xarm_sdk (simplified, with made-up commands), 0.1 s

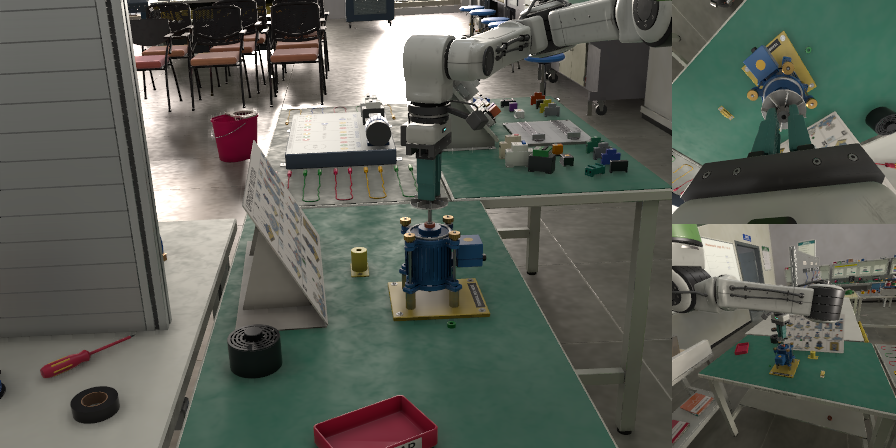R 676 -125 948, 1 0 -100, 44 90 0, 17. Base. Camera 839 1113 1369, 0 -93 -36, -100 2 -5
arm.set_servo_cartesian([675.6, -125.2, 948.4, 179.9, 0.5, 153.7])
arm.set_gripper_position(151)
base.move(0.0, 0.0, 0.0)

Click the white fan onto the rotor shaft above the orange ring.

arm.set_servo_cartesian([675.4, -126.3, 936.1, 179.9, 0.5, 153.6])
arm.set_gripper_position(0)
base.move(0.0, 0.1, 0.0)
